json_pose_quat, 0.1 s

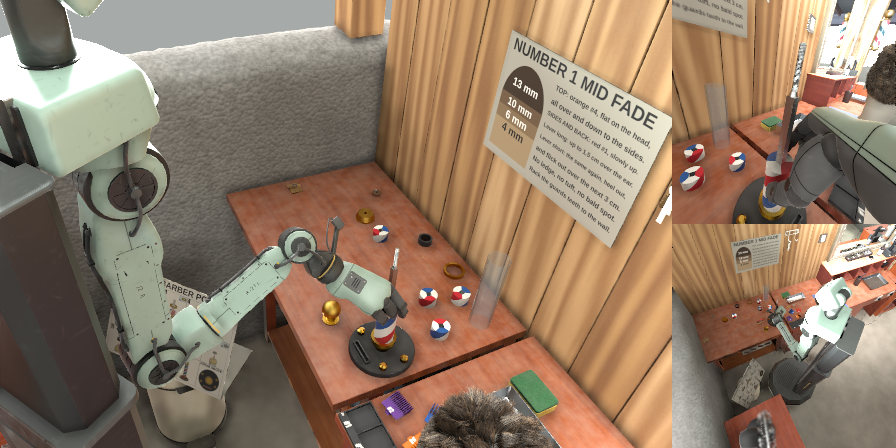R 461 -290 922, 44 -24 -86, -18 -97 18, 37, tips 19 18 149, 19 94 150, 8 52 89, -13 48 79. Base. Camera -323 -575 1836, 68 37 -64, 51 -86 5
{"arm": {"position": [0.461, -0.290, 0.922], "rotation": [0.109, 0.963, -0.065, 0.237], "gripper": 0.037, "thumb": [0.019, 0.018, 0.149], "index": [0.019, 0.094, 0.150], "middle": [0.008, 0.052, 0.089], "ring": [-0.013, 0.048, 0.079]}, "base": [0.000, 0.000, 0.000]}

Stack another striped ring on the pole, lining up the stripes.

{"arm": {"position": [0.455, -0.288, 0.946], "thumb": [0.020, 0.017, 0.149]}}
